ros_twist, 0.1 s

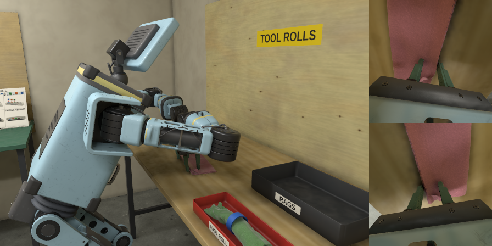R 401 -84 16, 8 1 -100, 99 -13 8, 38. L 423 75 14, 6 -1 -100, -99 15 -6, 35. Base. Camera -80 -1161 501, 37 90 -24, 92 -39 -2

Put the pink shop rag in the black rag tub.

right_twist: {linear: {x: 0.010, y: -0.002, z: -0.012}, angular: {x: 0.00, y: 0.00, z: 0.00}}
right_gripper: {position: 0.038}
left_twist: {linear: {x: 0.002, y: -0.003, z: -0.010}, angular: {x: 0.00, y: 0.00, z: 0.00}}
left_gripper: {position: 0.035}
cmd_vel: {linear: {x: 0.000, y: 0.000}, angular: {z: 0.00}}
